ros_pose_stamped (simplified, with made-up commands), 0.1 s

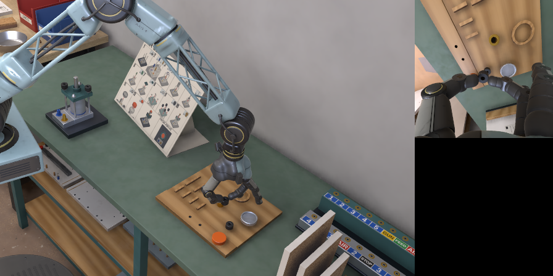R 621 -404 120, 0 0 -100, 98 -21 0, 17, tips 0 -22 159, 30 107 171, 0 18 160, -30 99 174. Camera -99 -1224 1187, 48 63 -61, 84 -54 10
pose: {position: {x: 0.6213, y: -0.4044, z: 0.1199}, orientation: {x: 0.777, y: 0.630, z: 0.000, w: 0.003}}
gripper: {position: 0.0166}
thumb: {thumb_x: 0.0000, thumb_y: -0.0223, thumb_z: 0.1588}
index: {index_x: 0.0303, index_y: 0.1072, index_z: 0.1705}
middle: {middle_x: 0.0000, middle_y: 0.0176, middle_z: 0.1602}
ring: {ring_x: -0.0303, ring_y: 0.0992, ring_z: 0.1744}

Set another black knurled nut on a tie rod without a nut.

pose: {position: {x: 0.6094, y: -0.3509, z: 0.1395}, orientation: {x: 0.766, y: 0.643, z: -0.002, w: 0.000}}
gripper: {position: 0.0017}
thumb: {thumb_x: 0.0000, thumb_y: -0.0086, thumb_z: 0.1507}
index: {index_x: 0.0303, index_y: 0.1038, index_z: 0.1725}
middle: {middle_x: 0.0000, middle_y: -0.0013, middle_z: 0.1498}
ring: {ring_x: -0.0303, ring_y: 0.0955, ring_z: 0.1763}
